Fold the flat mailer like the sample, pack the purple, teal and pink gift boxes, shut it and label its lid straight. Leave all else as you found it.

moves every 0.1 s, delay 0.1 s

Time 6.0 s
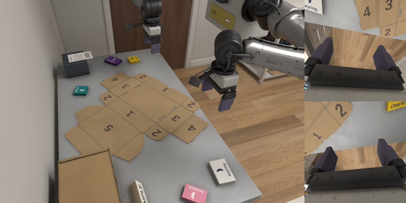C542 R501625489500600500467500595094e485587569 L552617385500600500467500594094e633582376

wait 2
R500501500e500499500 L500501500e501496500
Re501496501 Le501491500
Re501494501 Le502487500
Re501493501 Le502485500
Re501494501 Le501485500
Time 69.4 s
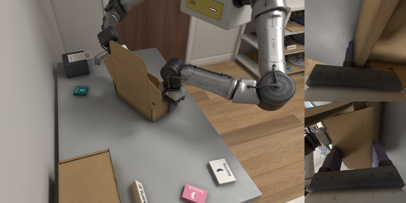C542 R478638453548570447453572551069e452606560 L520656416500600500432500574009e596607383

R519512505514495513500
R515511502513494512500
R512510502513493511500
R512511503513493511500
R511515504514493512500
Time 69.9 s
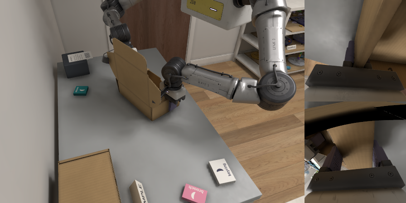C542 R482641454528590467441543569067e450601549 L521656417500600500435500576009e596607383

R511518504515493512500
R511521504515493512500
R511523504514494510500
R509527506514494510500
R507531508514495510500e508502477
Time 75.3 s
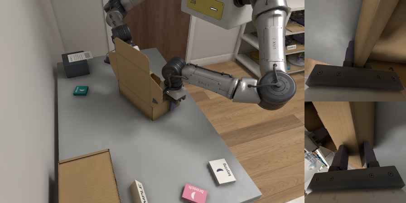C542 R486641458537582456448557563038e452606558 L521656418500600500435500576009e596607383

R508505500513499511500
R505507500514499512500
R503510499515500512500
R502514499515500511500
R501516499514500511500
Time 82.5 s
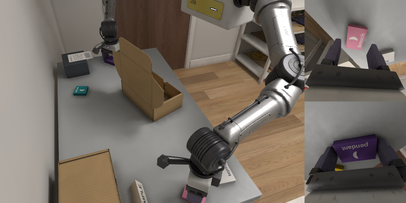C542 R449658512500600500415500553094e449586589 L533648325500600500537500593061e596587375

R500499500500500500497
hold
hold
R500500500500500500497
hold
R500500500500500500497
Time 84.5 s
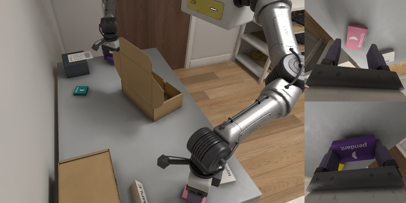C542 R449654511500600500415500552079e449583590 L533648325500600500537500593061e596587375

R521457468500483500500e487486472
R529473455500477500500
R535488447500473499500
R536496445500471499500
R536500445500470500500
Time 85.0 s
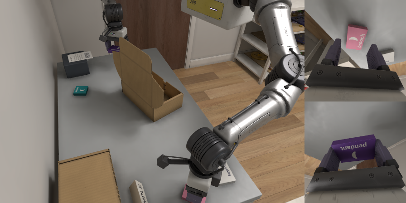C542 R459633496500600500404500527079e443579573 L532648325500600500536500593061e596587375

R536501445500471500500
R537500445500471500500e506502433
R536500445499471500500e511499434
R535501445499471500500
R534506449500473500500
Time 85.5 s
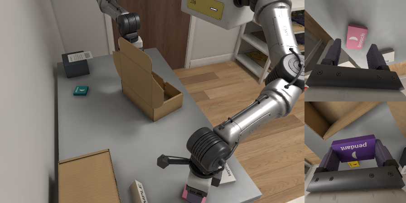C542 R480633464500600501405500468079e444582537 L533648325500600500536500593061e596587375

R525525463500480500500
R514543479499489500500
R505547494
R501539500500499500500
R499531501
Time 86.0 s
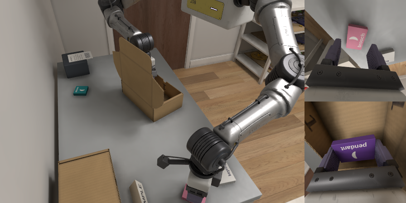C542 R492647447500600501420500440079e454590518 L533648325500600500537500593061e596587375

R499523500499500500510
R500513501
R499505501
hold
hold
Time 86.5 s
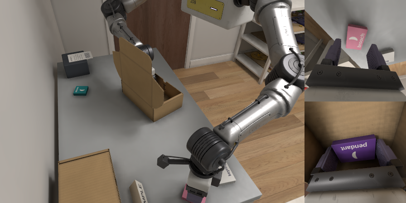C542 R491658447500600500420500440088e456595519 L533648325500600500537500593061e596587375

hold
R500484500e496490498 L500512501
R500467500e492480498 L500523501
R498451500500501500500e490473498 L499526501
R496446505501502500497 L499520501500500500497
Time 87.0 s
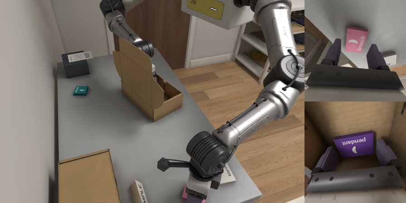C542 R491651447500600500420500440089e454591519 L533653325500600500536500593061e595589375

R485458520500505500500 L500511500
R473477537500509500500 L500503500
R464493549501512499500
R460500550501513500497 L500501501500500500497
R454502538500514500500
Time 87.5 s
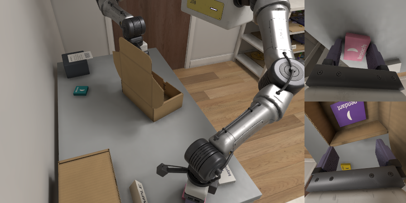C542 R483633458500600500415500448086e445582534 L532658325500600500536500593058e593592376

R447502522500515500497e493492538 L500500499500500500497
R443502498501515500500e497493512
R443501478501514500497e500495489 L499499500500500500497
R446500466500513500500e502496475
R447499463500513501497 L501499499500500500497
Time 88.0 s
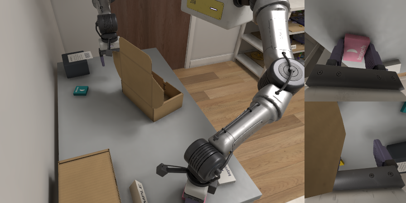C542 R457634469501600501404501472077e442579547 L532658326500600500537500593049e593592376

R447501463500513501500
R449504463499512501497 L500500500500500500497
R458516469499510501500
R469530476500508501500
R483534487
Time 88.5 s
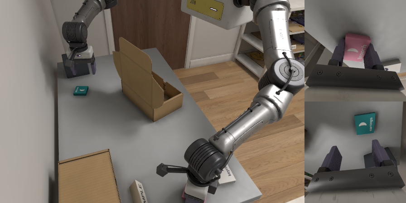C542 R427637450501600500400501497071e446580528 L532658325500600500536500593045e593592376

R495527494
R499515498
hold
hold
hold
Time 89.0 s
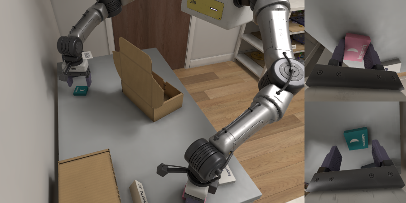C542 R422648446500600501400500500071e451585521 L533658325500600500537500593045e593592376

L500484500
L500467501
L500452506500501500500
L501448517501503500500e524477492
L502457536501506500500
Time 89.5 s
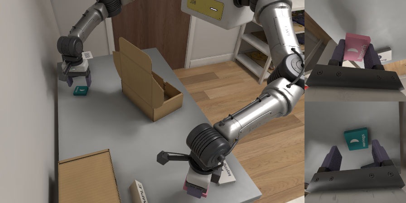C542 R422648446500600500400500500071e451585521 L532646327500600500537500593045e598587374

L503472552500508499500
R501501501 L503488563500509499500
R500501501500501500500 L502496566501510500500
L502500566501510500500
L502501566501510500500
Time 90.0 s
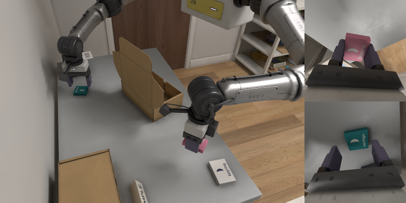C542 R422648446500600501400500501071e451585521 L534633353500600499550500587045e613582373

L501501566501510500500
L499501566501510500500
L492501565501511500500e485508501
L483501564501511500500e472511501
L473500561501510500500e459515502
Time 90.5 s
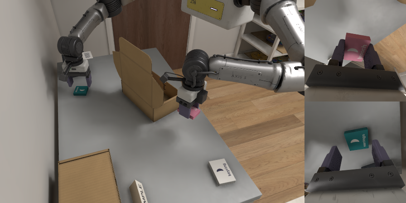C542 R422648446500600500400500501071e451585521 L533633387500600499565500576045e613585374

L468501558501510499500
L465502555501510500500
R500499500 L466506551501510500500
L476525537500507500500
L487544520500504500500
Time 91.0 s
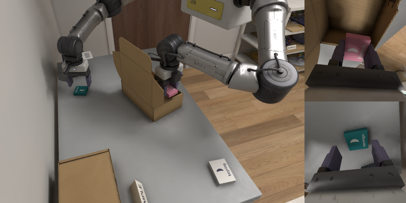C542 R422648446500600500400500501071e451585521 L515635420500600500579500562045e588594378

L497547507
L501538501
L500529499
L500522499500500500510
L500513500
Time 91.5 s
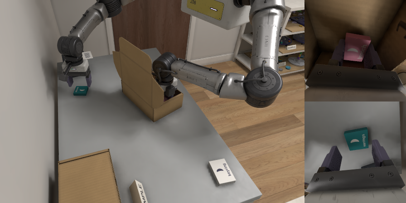C542 R422648446500600500400500501071e451585521 L513654423501600500580499560045e585603383

hold
hold
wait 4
L500500499
hold
hold
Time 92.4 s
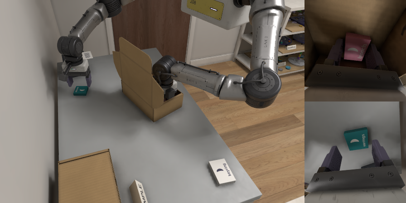C542 R422648446500600500400500501071e451585521 L513657423501600500580499560055e585605384

hold
R498512500500499500500 L501485500
R496523500500498500500 L501469500
R497525500 L500454499
R499519499499500500497e505506494 L500446497501500500497
R499511500 L502444489502500502500
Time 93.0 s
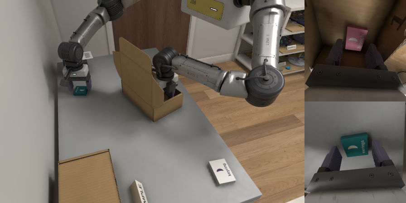C542 R421654446500600501400500499071e453589518 L514648423501600500580499560055e584600382

R500504500500500500500 L506446479503500503500
R501501500500499500497 L509449471505500503500
L509451466506500503497
R500500500500500500497 L509453464506500504500e527471488
L506456464505500504497
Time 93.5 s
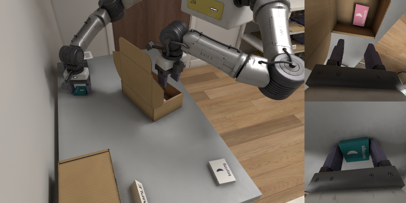C542 R421658446500600500400500499065e454589518 L517617411496600507580499560049e592586375

R500500500500500500497 L494466463505500503500
L482479465504500502497
R499499501501500500497 L477493474
L480503484500500501497
R501500500500500500497 L488505493
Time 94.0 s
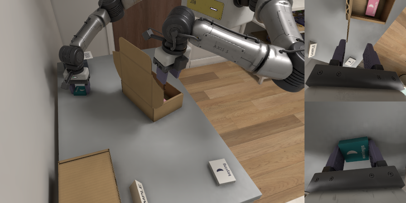C542 R421658446500600500400500499056e454589518 L512602393491598515580499560043e594578372

L496503498500500500497
R500501500
L500500501500500500497
L500500500
R500498500 L500500500500499500497
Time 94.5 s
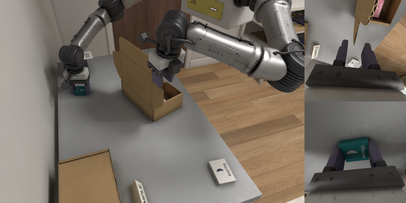C542 R421658446500600500400500499054e454589517 L509603391490598515580499560034e592579373

R500485500
R501468501 L500500500500500500500
R506452505500499500500
R515446510500497500500
R530457521500494500500e481479538
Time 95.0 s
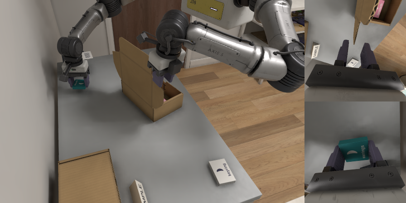C542 R422646447500600500400500499054e450584522 L509603391490598515580499560031e592579373

R545473530500491499500e483485543
R554489536500489499500
R556496537500489499500
R557501537501489499500
R557501534501489499500
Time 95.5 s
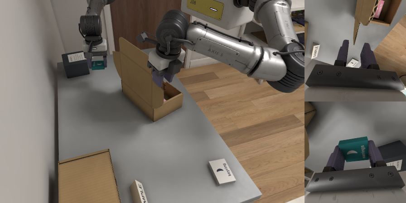C542 R442633460500600499401499485054e442578543 L509603391490598515580499560031e592579373

R560501521501488499500
R562501504500486499500e503504486
R558501480500486499500
R550500461500488499500
R545500451500489500500
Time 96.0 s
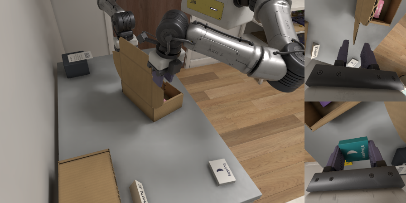C542 R473633470500600500407500463054e443580543 L509603391490598515580499560031e592578373

R544500449500489500500
R543501449500489500500
R541505452500489500500e529502445
R530524465500492500500e526510462
R516543480500496500500
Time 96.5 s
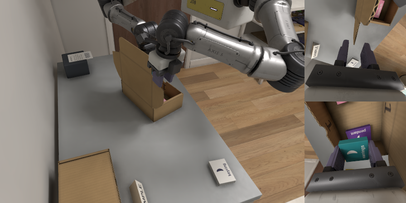C542 R496633444500600500417500445054e455583511 L509603391490598515580499560031e592579373

R506548493
R502540499499499500500
R499531500
R499524500499500500510
R499513500
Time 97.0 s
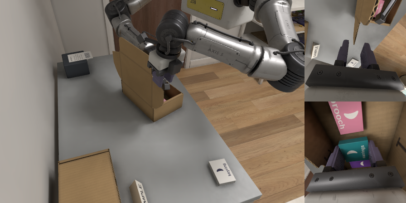C542 R503652436500600500420500440054e463594506 L509603391490598515580499560031e592578373

hold
hold
R500500500
hold
hold
hold
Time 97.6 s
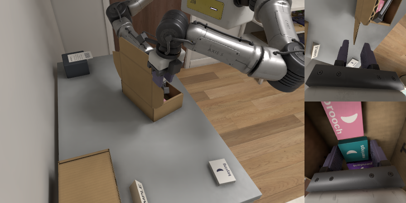C542 R503657436500600500420500440064e464595506 L509603391490598515580499560031e592578373

R500483500
R500465500 L501500500499500501500
R498448500e488471498
R495441503500500499497
R483441513499500498500
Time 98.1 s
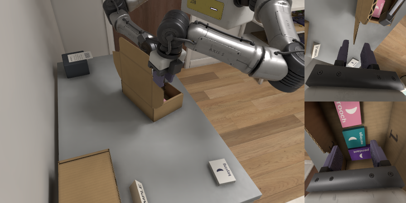C542 R503641436500600499420499440064e461589506 L510603391489598514580500560031e593578373

R471448523497500497500
R463454530496500496497
R461456532496500496500
R460457532495500496497
R459459530495500496500
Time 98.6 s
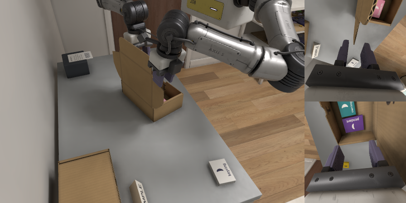C542 R486614450506600493420500440056e447575523 L509603391489598514580500560031e593579373

R455467519496500496497e487482539
R453477505497500497500
R462492492498500498497
R475503486
R489505489500500500497
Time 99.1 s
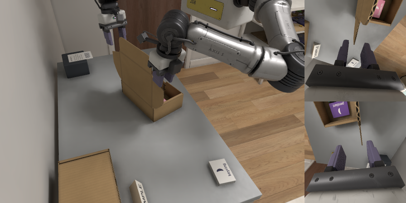C542 R466602455511598486420501440050e441568540 L509603391489598514580500560031e593579373

R497502496
R499501500500500501497
hold
R501500500500500500497
hold
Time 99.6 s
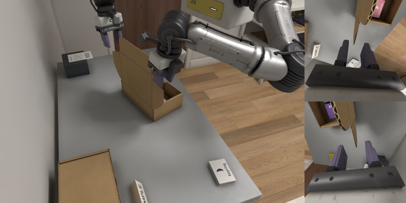C542 R463603453511598486420500440044e442569538 L509603391489598514580500560031e593579373

R500500500500500500497
R500501500e500497500 L500501500e501496500
R500501500500500500497e500494501 Le502493501
Re501493501 Le502491501
R500501500500500500497e501493501 Le502491501
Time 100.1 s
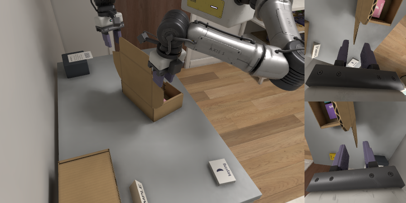C542 R463603452511598486420501440035e442567538 L509603391489598514580500560031e593577373

Re501492501 Le502491502
Re501490501 Le503488502
Re502490501 Le503487502
Re502491501 L500500500e502489502
R500500500e501492501 Le501491502
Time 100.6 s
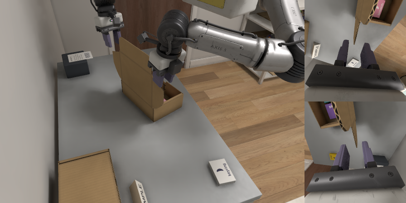C542 R463603452511598487420501440032e442563539 L509603391489598514580500560031e594571373

R500500500500500500497e501494500 Le501492501
R500499500e501496500
Re500496501 L500499500
R500499500500500500497
hold
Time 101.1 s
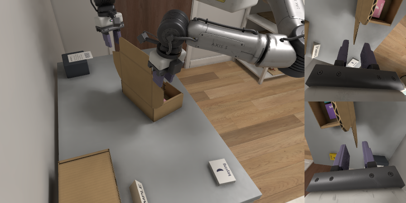C542 R463603452511598487420501440032e443560539 L509603391489598514580500560031e595568374

hold
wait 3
R498500501 L498500500 B499500502
R496500502500501500500 L494500501500501500500 B498500504
R494500505500502500500 L491500503500502500500 B497501507
R492500507500502500500 L488500504500502500500 B496502509
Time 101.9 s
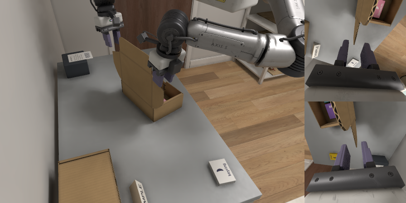C542 R463603453511598487420501440029e443559539 L509603391489598514580500560031e595568375

R490500508500502500500 L485500504500502500500 B495502512
R488500510500503500500 L482500505500503500500 B495502514
R486500512500504500500 L478500507500504500500 B494502516
R485500512500504500500 L476500507500504500500 B493502518
R483500515500504500500 L474500508500504500500 B492503520
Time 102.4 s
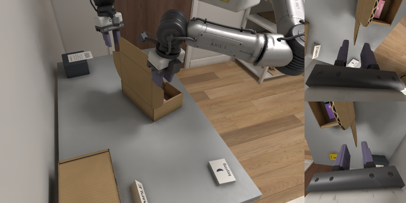C542 R463603453511598486420501440029e443559539 L509603391489598515580500560031e594569378

R482500516500504500500 L473500508500504500500 B491504522
R481500516500505500500 L471499509500504500500 B491504523
R480500517500505500500 L470500510500505500500 B491504523
R479500518500505500500 L469500511500505500500 B491504523
R479500518500505500500 L469500511499505500500 B491504523
